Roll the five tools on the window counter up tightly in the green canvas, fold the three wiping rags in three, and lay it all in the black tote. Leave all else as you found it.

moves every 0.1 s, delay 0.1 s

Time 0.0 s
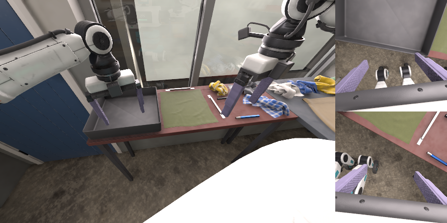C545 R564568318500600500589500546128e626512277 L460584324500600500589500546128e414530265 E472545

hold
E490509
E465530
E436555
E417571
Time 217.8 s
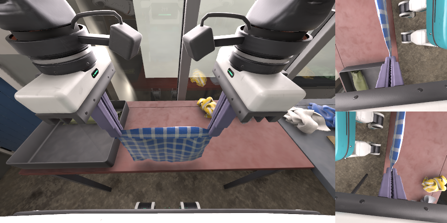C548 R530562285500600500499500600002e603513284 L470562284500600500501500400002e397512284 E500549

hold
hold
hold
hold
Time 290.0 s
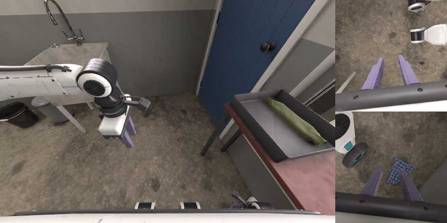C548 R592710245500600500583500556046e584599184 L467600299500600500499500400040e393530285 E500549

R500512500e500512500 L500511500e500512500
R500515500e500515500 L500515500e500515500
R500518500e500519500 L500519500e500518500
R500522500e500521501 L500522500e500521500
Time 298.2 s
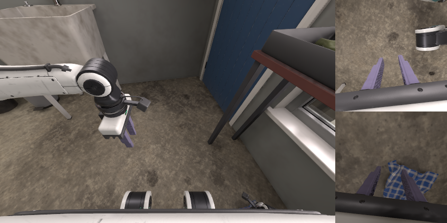C548 R610729242499600500591501542056e589604199 L467599299500600500499500400040e393530285 E500549

R504521499
R502517500
R501515500
R500513500
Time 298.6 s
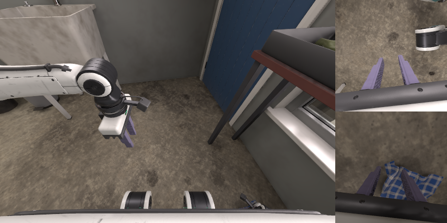C548 R612738242499600500591501542056e588607209 L467600299500600500499500400040e393530285 E500549

R500511500
R500508500
R500506500
R500505500
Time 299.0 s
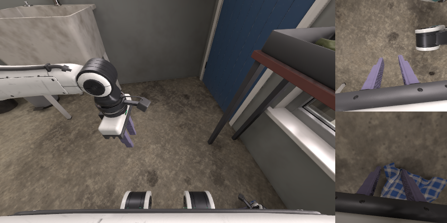C548 R612743242500600500591500542056e587609218 L467600299500600500499500400040e393530285 E500549

R499503500
hold
hold
hold
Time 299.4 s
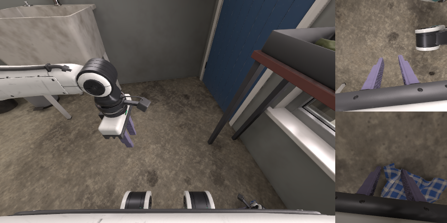C548 R612744242500600500591500542056e587609221 L467600299500600500499500400040e393530285 E500549

hold
hold
R499502500500500500495
hold
R499501499500500501500
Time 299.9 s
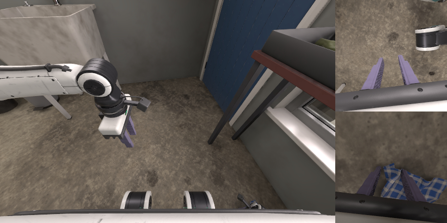C548 R612744242501600500591499542055e587609221 L467600299500600500499500400040e393531285 E500549

hold
R498501499499501501497
hold
R497501498500500501496
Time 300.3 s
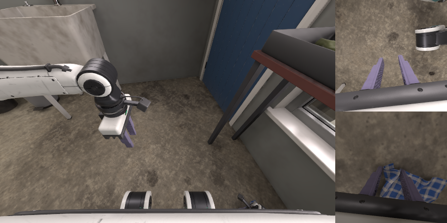C548 R613744242501600500591499542048e587609221 L467600299500600500499500400040e393531285 E500549

hold
hold
R496501498499500502500
R496501498499500502493
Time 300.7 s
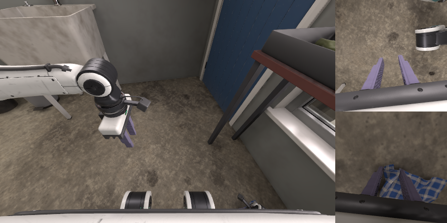C548 R613744243501600501591499542044e587609221 L467600299500600500499500400040e393530285 E500549

hold
hold
hold
R497501497499500501494
hold
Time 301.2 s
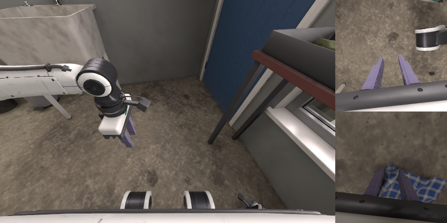C548 R613744243501600500591499542038e587609221 L467600299500600500499500400040e393530285 E500549

hold
hold
R497502498500500501494
hold
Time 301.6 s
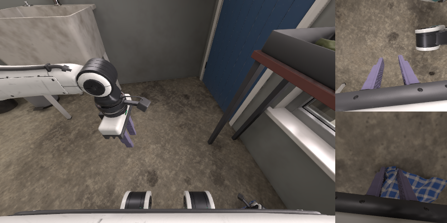C548 R613744243501600500591499542027e587609221 L467600299500600500499500400040e393531285 E500549

hold
hold
R496501497499500501493
hold
hold
